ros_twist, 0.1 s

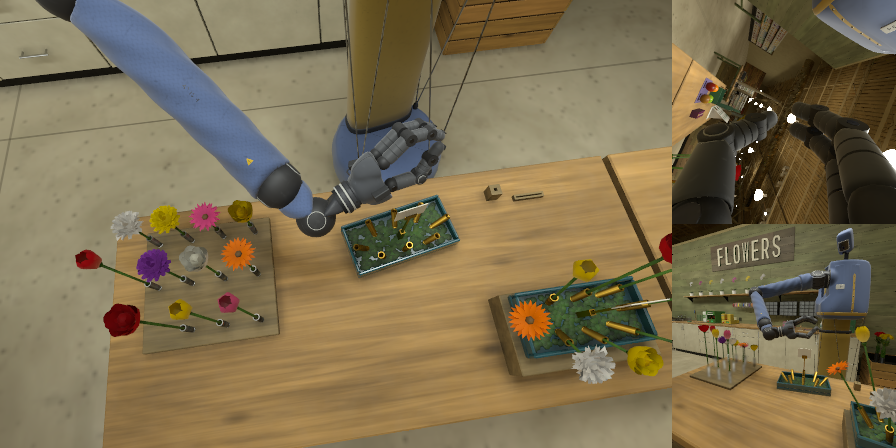R 565 -265 1122, -19 96 21, -41 -27 87, 17, tips 0 -20 176, 15 19 178, -15 19 178. Base. Camera 869 -557 1711, -33 11 -94, 33 95 -1

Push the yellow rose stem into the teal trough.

twist: {linear: {x: -0.023, y: -0.010, z: -0.027}, angular: {x: 0.27, y: 0.24, z: -0.17}}
gripper: {position: 0.017}
thumb: {thumb_x: 0.000, thumb_y: 0.000, thumb_z: 0.000}
index: {index_x: 0.000, index_y: 0.000, index_z: 0.000}
middle: {middle_x: 0.000, middle_y: 0.000, middle_z: 0.000}
cmd_vel: {linear: {x: 0.000, y: 0.000}, angular: {z: 0.00}}
